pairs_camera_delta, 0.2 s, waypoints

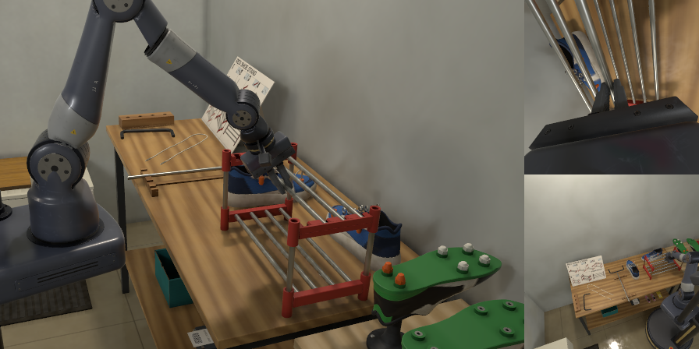R 52 27 1360, 42 74 52, -82 55 -13, 11. Base. Camera 765, 5 -92 -39

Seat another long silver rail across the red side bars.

position x=+0 y=+1 z=+0 rotation rx=-0.1 ry=+0.0 rz=+0.1 grip=+15 | base forward=+0 left=+0 turn_left=+0.0
